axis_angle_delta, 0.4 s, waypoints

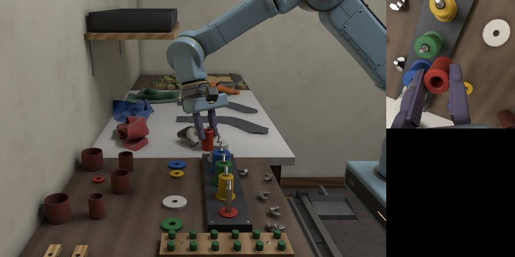R 603 65 147, -19 28 -94, 82 57 0, 27. Base. Camera 635 910 444, -1 -95 -32, -100 1 0

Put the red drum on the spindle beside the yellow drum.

position: -3.2 12.7 0.7; rotation: 0.01 0.00 -1.00 17.6; gripper: 1.7
base: 0.0 0.0 0.0
